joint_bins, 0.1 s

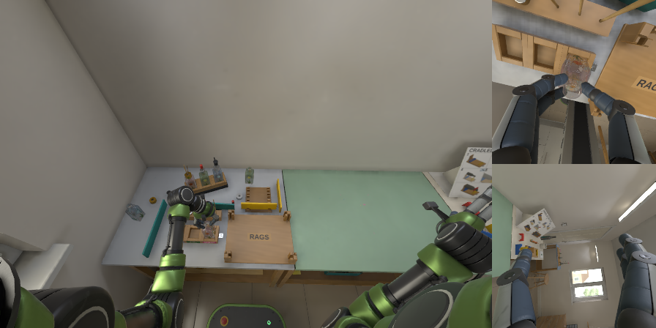R joints 53 0 141 1 -88 0, 392 -624 508, 61 -79 4, -2 3 100, 126, tips 0 -75 146, 12 74 147, -12 74 147. L joints 5 2 99 38 -98 103, 475 192 137, -6 3 -100, 17 -98 -4, 18, tips 0 18 145, 12 -17 146, -12 -17 146. Torso joints 725. Base. Camera 112 2 969, 66 2 -75, 3 -100 0

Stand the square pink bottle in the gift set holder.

128 128 128 128 128 128 255 128 128 128 128 128 128 128 128 128 128 128 128 128 128 128 6 128 128 128 128 128 128 128 128 128 128 128 128 128
